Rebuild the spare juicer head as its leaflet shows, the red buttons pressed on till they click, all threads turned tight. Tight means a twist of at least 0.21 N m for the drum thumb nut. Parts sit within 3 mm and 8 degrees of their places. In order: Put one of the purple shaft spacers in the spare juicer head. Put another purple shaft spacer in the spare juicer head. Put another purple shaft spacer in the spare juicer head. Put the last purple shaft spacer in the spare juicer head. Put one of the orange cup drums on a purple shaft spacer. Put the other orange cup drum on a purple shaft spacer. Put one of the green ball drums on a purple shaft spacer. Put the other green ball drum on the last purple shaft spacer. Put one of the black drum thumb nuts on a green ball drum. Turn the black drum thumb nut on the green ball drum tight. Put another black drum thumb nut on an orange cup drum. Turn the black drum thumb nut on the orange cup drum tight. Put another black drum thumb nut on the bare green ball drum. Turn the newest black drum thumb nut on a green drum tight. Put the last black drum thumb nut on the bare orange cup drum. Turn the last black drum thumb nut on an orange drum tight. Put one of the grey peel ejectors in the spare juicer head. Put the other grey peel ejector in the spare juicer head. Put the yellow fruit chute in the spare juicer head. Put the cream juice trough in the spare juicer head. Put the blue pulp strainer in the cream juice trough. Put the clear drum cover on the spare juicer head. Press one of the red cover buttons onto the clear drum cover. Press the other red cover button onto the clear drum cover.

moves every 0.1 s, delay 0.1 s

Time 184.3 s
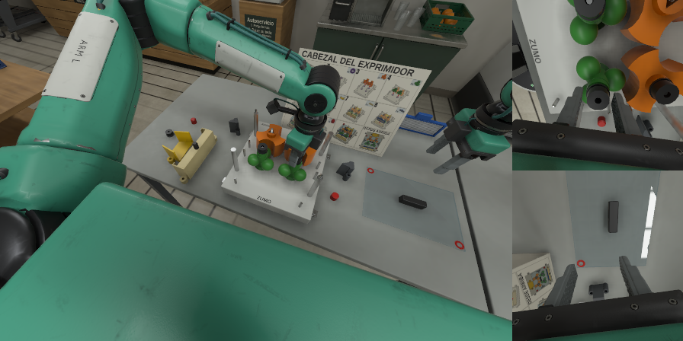C557 R621598319500600500477500403059e658535234 L531604327500600501560500580041e444525351

L498499499500509500500
L499499499500527500500
L499499499500545500500
L499499499500553500500e500508502
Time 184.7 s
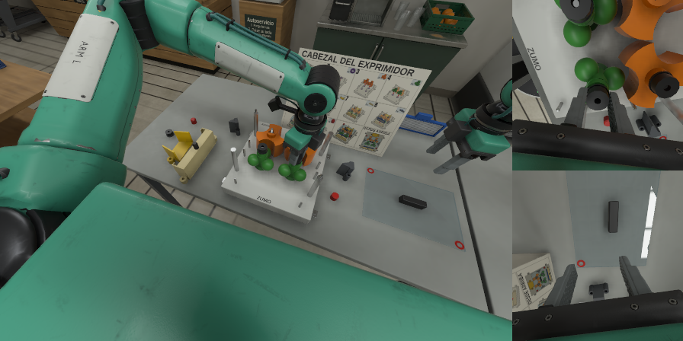C557 R621598319500600500477500403059e658535234 L531604327499600501580500560029e444528351

L499499499500554500500
L499499499500554500500
L499499499500554500500e500509502
L499499499500554500500
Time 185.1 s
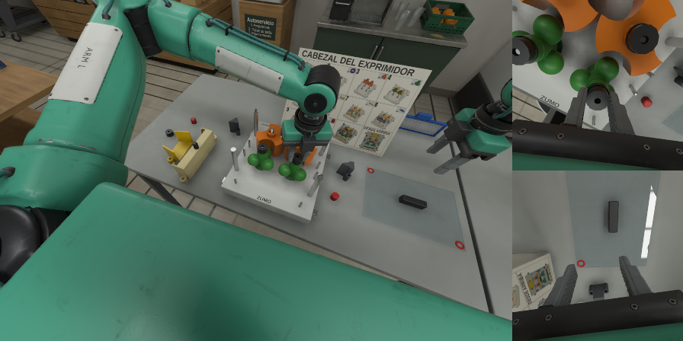C557 R621598319500600500477500403059e658535234 L531604328500600501598501482029e443531352

L499499499500554500500
L499499499500554500500e499509502
L499499499500554500500
L499499499500554501500e499506502
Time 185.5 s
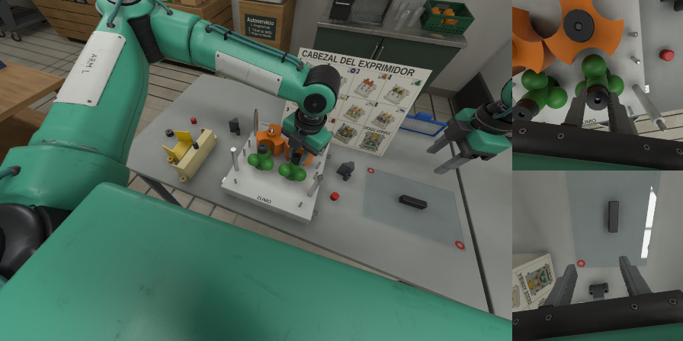C557 R621597319500600500477500403059e658535234 L531604327500600501555501416029e443534353

L498499499500554501500
L498499499500554500500e499506501
L499499499500554500500
L499499499500554501500
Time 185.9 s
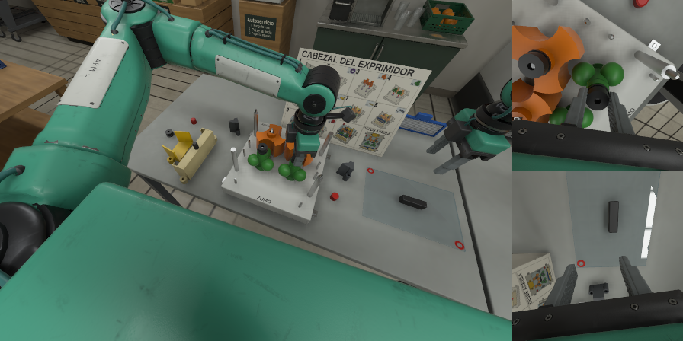C557 R621598319500600500477500403059e658535234 L531604327500600501476501403029e442537353

L499499499500554501500e501505501
L499499499500554500500
L499499499499554500500
L499499499500554501500e501505501
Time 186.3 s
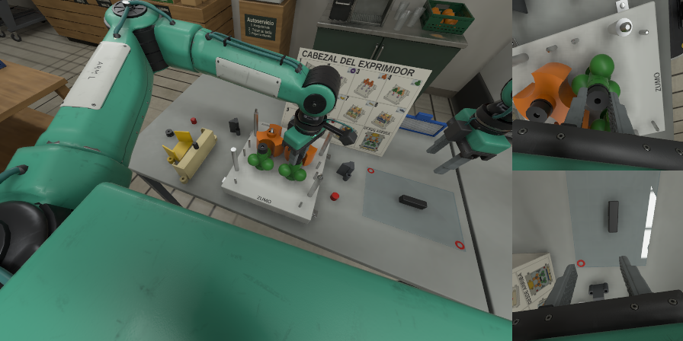C557 R621598319500600500477500403059e658535234 L531604328500600501413501450029e442540354

L499499499500554501500
L499499499500554501500e500504501
L499499499500554500500
L499498499500554500500
